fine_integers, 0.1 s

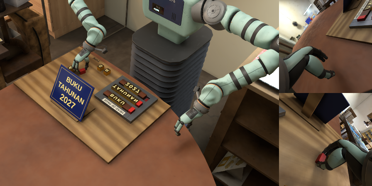R 410 -235 779, 0 0 -100, 97 -26 0, 27, tips 13 18 105, 18 57 106, 3 58 106. L 409 371 838, 0 0 -100, -97 26 0, 43, tips 12 -12 104, 17 -67 105, 3 -67 105. Base. Camera 1137 648 1771, -58 -41 -71, -64 76 9
41040,-23513,77910,-24887,-19126,18,2722,1253,1784,10472,1753,5736,10570,297,5797,10569,40949,37056,83815,-19129,24895,1,4251,1247,-1188,10444,1735,-6662,10512,301,-6738,10531,0,0,0

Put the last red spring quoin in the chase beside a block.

40995,-23538,78687,-24881,-19121,6,1067,1349,3346,10084,1752,4872,10285,354,5498,10363,40949,37050,83820,-19141,24863,13,4271,1254,-1167,10444,1732,-6682,10514,306,-6772,10523,1,1,0
